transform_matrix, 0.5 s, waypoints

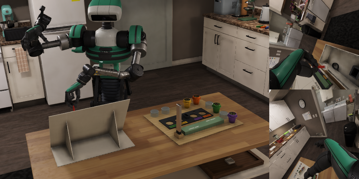R 557 -233 541, 68 51 -53, 59 -80 -2, 96, tips 15 -12 123, 21 106 124, 4 106 125, -13 107 122, -28 104 102. L 549 -71 177, 37 8 -93, -10 99 5, 0, tips 14 -39 124, 23 -50 124, 6 -57 126, -10 -43 56, -22 -42 51. Base. Camera 2175 525 983, -91 -14 -39, -13 99 -4
right matrix: 0.437 0.594 0.676 0.557 0.301 -0.804 0.512 -0.233 0.848 -0.021 -0.530 0.541; gripper: 0.096; thumb: 0.015 -0.012 0.123; index: 0.021 0.106 0.124; middle: 0.004 0.106 0.125; ring: -0.013 0.107 0.122; little: -0.028 0.104 0.102
left matrix: -0.926 -0.097 0.365 0.549 -0.072 0.994 0.080 -0.071 -0.371 0.048 -0.927 0.177; gripper: 0.000; thumb: 0.014 -0.039 0.124; index: 0.023 -0.050 0.124; middle: 0.006 -0.057 0.126; ring: -0.010 -0.043 0.056; little: -0.022 -0.042 0.051
base: 0.000 0.000 0.000

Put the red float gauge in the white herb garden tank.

right matrix: 0.437 0.594 0.676 0.557 0.300 -0.804 0.513 -0.233 0.848 -0.022 -0.530 0.541
left matrix: -0.929 -0.171 0.327 0.549 -0.148 0.984 0.094 -0.071 -0.338 0.039 -0.940 0.139; thumb: 0.012 -0.047 0.121; index: 0.023 -0.049 0.123; middle: 0.006 -0.050 0.123; little: -0.021 -0.041 0.052
